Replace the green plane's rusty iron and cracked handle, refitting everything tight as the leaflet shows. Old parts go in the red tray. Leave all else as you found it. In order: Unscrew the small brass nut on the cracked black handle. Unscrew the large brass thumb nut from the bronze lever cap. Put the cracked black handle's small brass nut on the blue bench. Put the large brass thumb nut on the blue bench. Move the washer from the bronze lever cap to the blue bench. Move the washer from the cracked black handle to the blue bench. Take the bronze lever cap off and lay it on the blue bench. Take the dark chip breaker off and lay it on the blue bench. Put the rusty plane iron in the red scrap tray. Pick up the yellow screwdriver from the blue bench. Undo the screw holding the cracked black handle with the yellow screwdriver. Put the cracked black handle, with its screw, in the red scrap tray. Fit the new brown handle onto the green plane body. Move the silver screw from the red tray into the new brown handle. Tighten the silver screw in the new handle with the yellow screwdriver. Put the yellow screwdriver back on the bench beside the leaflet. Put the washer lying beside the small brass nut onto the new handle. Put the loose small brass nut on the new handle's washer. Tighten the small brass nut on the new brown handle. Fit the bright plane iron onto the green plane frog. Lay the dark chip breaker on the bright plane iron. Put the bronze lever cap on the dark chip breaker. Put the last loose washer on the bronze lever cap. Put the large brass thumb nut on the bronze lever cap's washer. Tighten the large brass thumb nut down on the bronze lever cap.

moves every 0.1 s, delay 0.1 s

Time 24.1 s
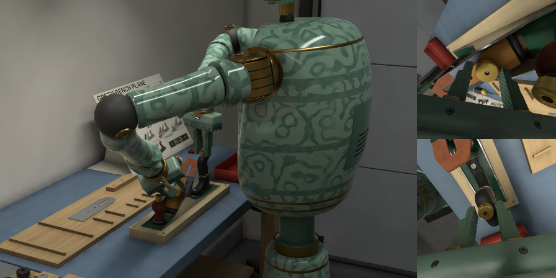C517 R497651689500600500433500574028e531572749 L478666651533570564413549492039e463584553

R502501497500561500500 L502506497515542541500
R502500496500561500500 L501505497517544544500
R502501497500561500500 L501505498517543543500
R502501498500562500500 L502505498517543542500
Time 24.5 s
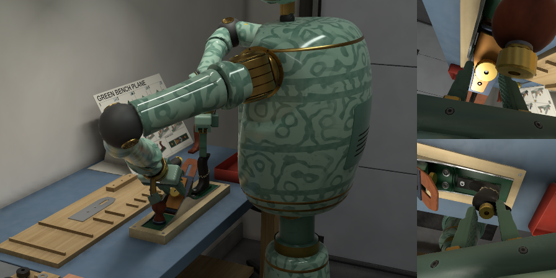C517 R497651689500600500512500599028e530566747 L478666652533570563411501546038e465588551

R502501498500562500500 L502504498517543542500
R502501497500554500472 L502504498515537537462
R502501497500514500500 L502505498503510512500
R502501497500470500500 L502505499490480485500
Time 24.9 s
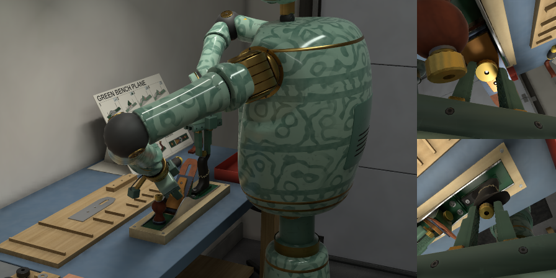C517 R497651689500600501577500563020e528560745 L478666651533571563456452576030e468592548

R502500498500445500500 L502505498483463469500
R502500498501440500500 L502505498481460467500
R502500498501440501500e503528507 L502505498481461467500e485495525
R502500498501440501500 L502505498481463468500
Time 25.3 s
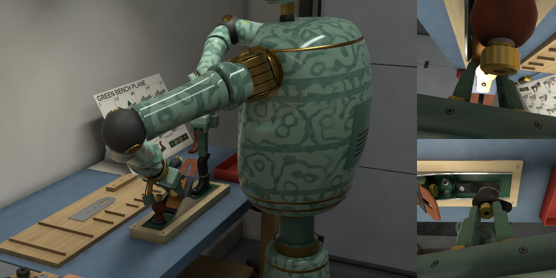C517 R497651689500600500513500599020e529564746 L478666651532570564410501545030e467590549

R502500498501439501500 L503505499481464469500
R502500498501440501500 L503504499484470474510e485493528
R502500498501440501500 L503505499496497500507e492506520
R501500498501440501500 L502505499509527528500e500521509
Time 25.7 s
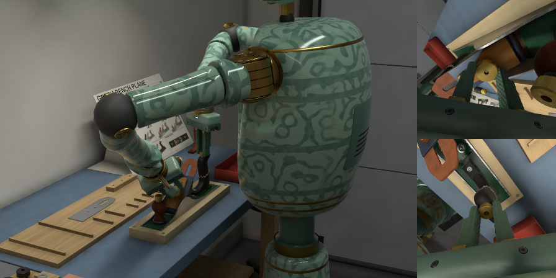C517 R497651689500600500433500574020e531570749 L478666651533569564414550491039e463583554

R501500498501440500500 L502506497515541541500e505530503
R501500498501440501500 L502505496517543544500e503525506
R501500498501440501500 L502505497517543543500e502523508
R501500498501439501500 L501505498517543542500e500520511
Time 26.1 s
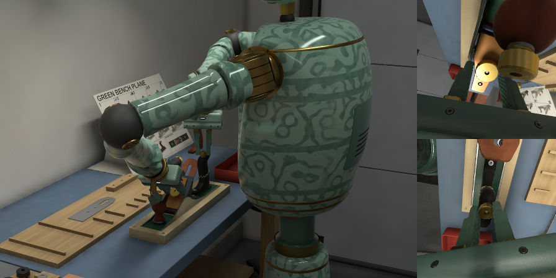C517 R497651689501600500400501498020e532575750 L478666651533570563411501546037e465588550

R501500498501440501500 L501504499517543542500
R501500499501440501500 L502504498515537536463
R501500499501440502500 L502504498503510512500
R501500499501439502500 L502505498490481486500
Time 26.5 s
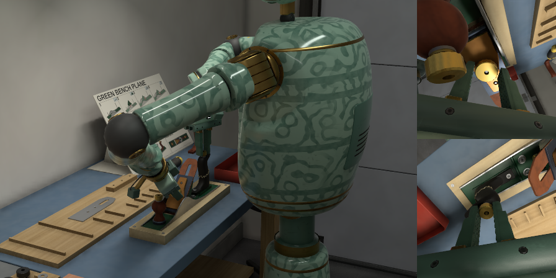C517 R497651689501600500437501422020e533580750 L478666651533570563456452576031e468593548

R501500499501440501500 L502505498483465471500
R501500498501440501500 L502505498482462468500
R501500498501440501500 L502505498482462468500e485496525
R501500498501439501500 L502505498481463469500
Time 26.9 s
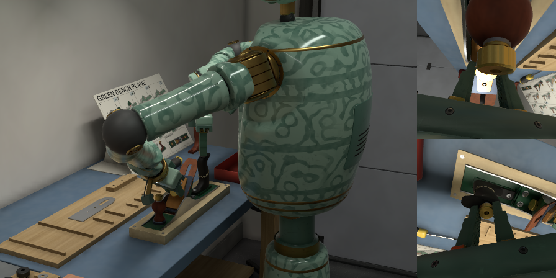C517 R497651689500600500518500402020e534585751 L478666651533570564412498547031e467591549

R501500499501440501500 L503505499481465470500
R501500499501444501500e504520496 L503505499483469473500e485495528
R501500498501464501500 L504504499489482485500e488498526
L504504499495496498500e492505520
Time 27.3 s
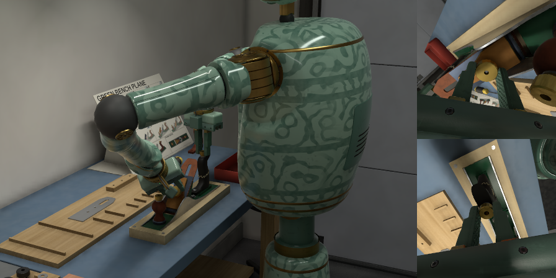C517 R497651689501600500584500446020e536590751 L478666651533569564414550491031e463584553

R501500498501498501500
hold
R501500498501504501510 L504505499500506508510
R501500498501524501509 L503505499506519521507e503526504
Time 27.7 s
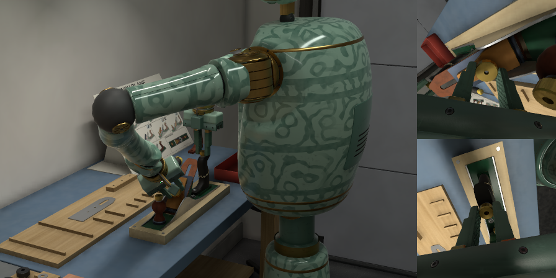C517 R497651689500600500586500450025e536591750 L478666651533570563415551488033e461581555

R502500498500546500500 L502505498513534535500e506532500
R502500497500558500500 L501505496516541542500
R502500497500560500500 L501505497517542542500
R501500497500560500500 L501504499517542541500
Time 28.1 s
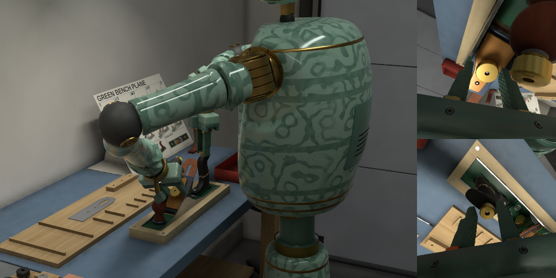C517 R497651689500600500538500408029e535588751 L478666651533570563407513534038e465587551

R502500497500560500500 L502505499517541541500
R502501497500560500500 L502504498517541541500
R502500497500560500500 L502504497514535535462
R501500497500560500500e497499497 L501504498502509511500
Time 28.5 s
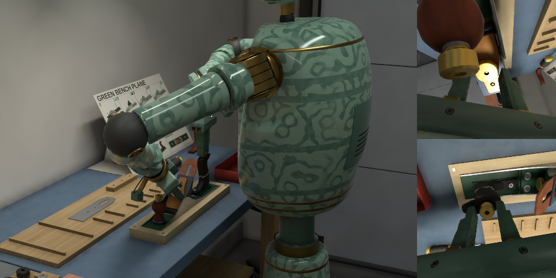C517 R497651689500600500455500411029e534582751 L478666651533570563447458574037e467592548

R502501498500560500500 L502505499489480484500
R502501498500560500500 L502505499483464470500
R502501498500560500500 L502505498481461467500
R502500497500560500500 L502505498481461467500e485495525
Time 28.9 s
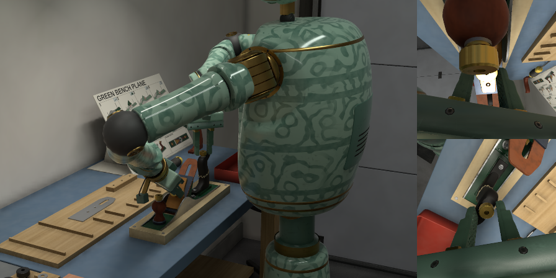C517 R497651689499600500403500476029e533578750 L478666651533570564420485558031e467591548

R502500497500560499500 L502505498481462468500
R502500497500560499500 L503505499481464470500
R502501498500561500500 L503504499483470474510e485494529
R503501498500561500500 L503505499496498500507e491505521
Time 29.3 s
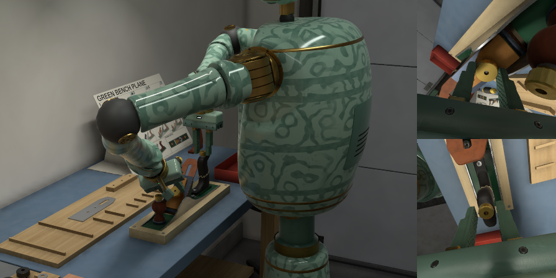C517 R497651689500600500418500558029e531572749 L478666651533570564410544498031e464586552

R503501498500561500500 L502505499509527528500e500521510
R502500497500561500500 L502506497516542542500e505530503
R502500496500561500500 L501505496517544544500
R502501497500562500500 L501505497517543543500
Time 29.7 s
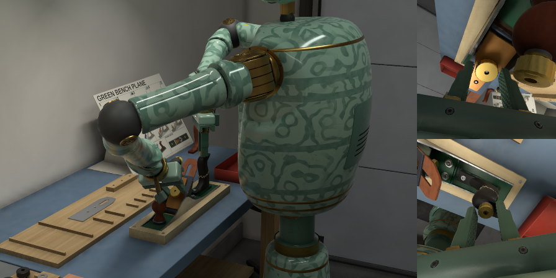C517 R497650689500600500491500600029e530566748 L478666652533570563407516532038e464587552

R502501498500562500500 L502504498517543542500
R502501498500561500500e497503497 L502504498517543542500
R502501497500553500472 L502504498515537537462
R502501497500514500500 L502505498503509511500
